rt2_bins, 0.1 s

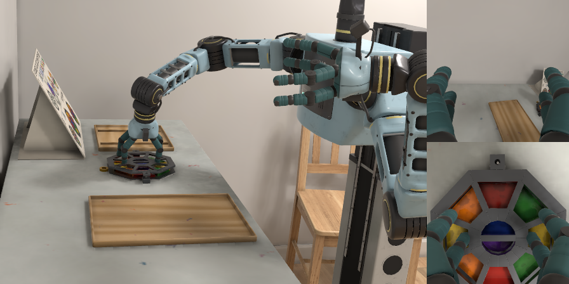R 498 -310 37, 0 -34 -94, -100 -1 0, 101, tips 19 -59 131, 19 59 131, -19 47 134, -19 -47 134. L 370 425 426, 89 -46 -7, -41 -85 34, 112, tips 19 66 131, 19 -66 131, -19 -66 131, -19 66 131. Base. Camera 741 1346 585, -26 -92 -28, -97 25 7

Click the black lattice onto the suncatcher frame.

0 128 128 128 128 128 128 23 128 128 128 128 128 128 128 134 128 128 122 128 128 128 128 128 128 128 0 128 128 128 128 128 128 128 128 128 128 128 128 128 128 128
